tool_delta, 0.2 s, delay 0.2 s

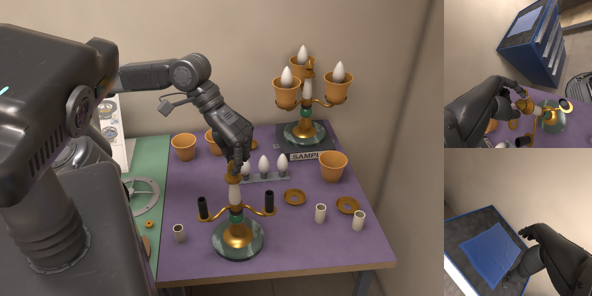R 307 301 -105, 0 100 0, 93 0 37, 96, tips 15 -12 123, 21 106 124, 4 106 125, -13 107 122, -28 104 102. L -20 541 615, 0 100 0, -79 0 62, 7, tips -1 -32 125, 31 -63 125, 6 -45 69, -10 -42 61, -21 -40 55. Base. Camera 811, -5 62 78, 100 8 0

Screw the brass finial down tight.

R500500500500500500500 L500500500500500500506t518503499i485498499m500500500r500500499l500500500 B500500500
